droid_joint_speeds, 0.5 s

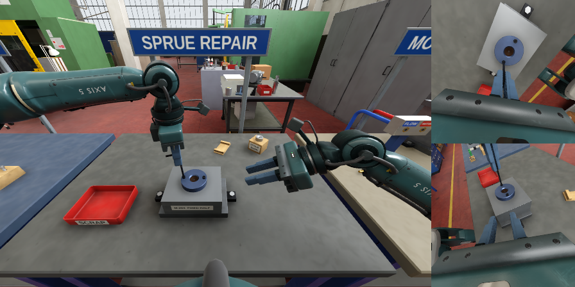R joints 48 61 -39 131 -80 57 -18, 374 -90 170, 19 82 -54, 97 -23 -1, 30. L joints 111 33 -94 104 -72 93 -4, 421 106 178, 1 0 -100, -97 -26 -1, 4. Torso joints 376. Base. Head 0 34. Camera 118 0 442, 82 0 -57, 0 -100 0

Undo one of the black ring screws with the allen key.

[0.00, 0.00, 0.00, 0.00, 0.00, 0.00, 0.00, 0.73, 0.16, -0.04, -0.18, 0.02, 0.11, -0.13, 1.93, 1.00, 0.000, 0.000, 0.000, 0.000, 0.00, 0.00]
